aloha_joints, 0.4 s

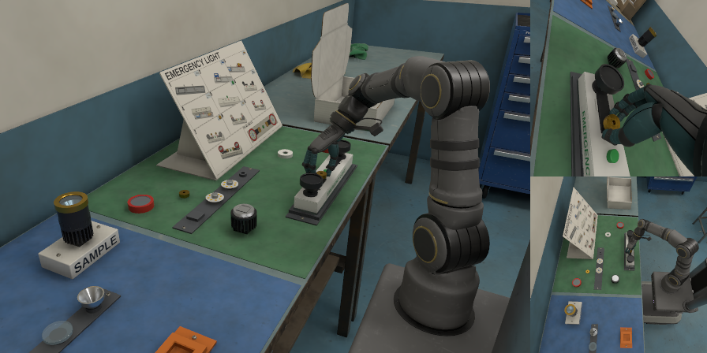R joints 45 8 -3 106 39 73 -108, 369 -190 845, 0 0 -100, 70 72 0, 22, tips 13 21 105, 20 56 106, 6 56 106. Torso joints 353. Base. Camera 59 757 1357, 38 -80 -47, -90 -44 1
[0.787, 0.138, -0.057, 1.851, 0.680, 1.283, -1.885, 0.27, 0.013, 0.021, 0.105, 0.020, 0.056, 0.106, 0.006, 0.056, 0.106, 0.353, 0.000, 0.000, 0.000]

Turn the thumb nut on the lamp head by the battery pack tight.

[0.787, 0.199, -0.050, 1.775, 0.646, 1.384, -1.989, 0.04, 0.014, 0.036, 0.101, 0.019, 0.050, 0.104, 0.005, 0.050, 0.103, 0.353, 0.000, 0.000, 0.000]
